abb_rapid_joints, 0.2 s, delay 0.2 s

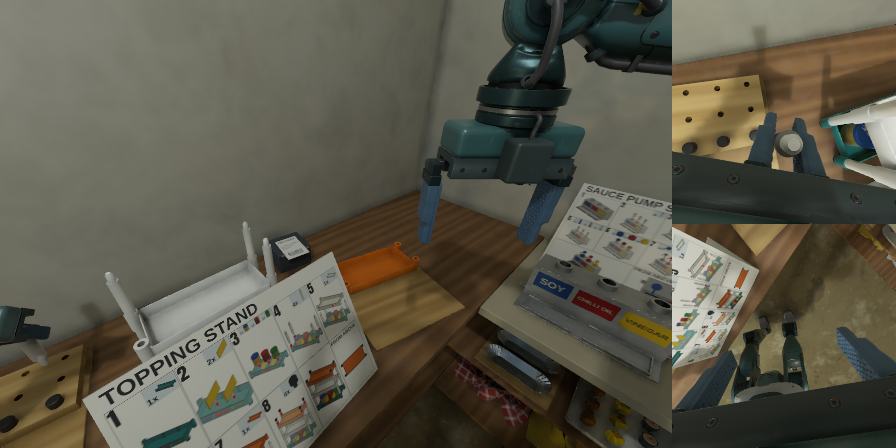R joints 132 41 -102 105 -55 98 -117, 383 -163 1264, 0 0 -100, 0 -100 0, 110. L joints 95 103 -103 114 68 -52 32, 409 527 1034, 55 14 -82, 23 -97 -1, 18. Torso joints 480. Base. Camera 119 1 1431, 86 1 -51, 1 -100 0
T_ROB_R: MoveAbsJ [132.3,41.2,-101.7,104.9,-55.3,98.3,-116.9], vmax, fine, tool0;
T_ROB_R: g_MoveTo 110.0;
T_ROB_L: MoveAbsJ [95.0,103.1,-103.5,113.8,67.6,-51.9,31.6], vmax, fine, tool0;
T_ROB_L: g_MoveTo 18.1;
Set_torso [479.5];
Set_base [0.0,0.0,0.0];

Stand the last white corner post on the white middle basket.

T_ROB_L: MoveAbsJ [94.8,99.4,-97.7,123.7,70.7,-57.0,30.8], vmax, fine, tool0;
T_ROB_L: g_MoveTo 0.2;
Set_base [0.2,-0.2,0.0];
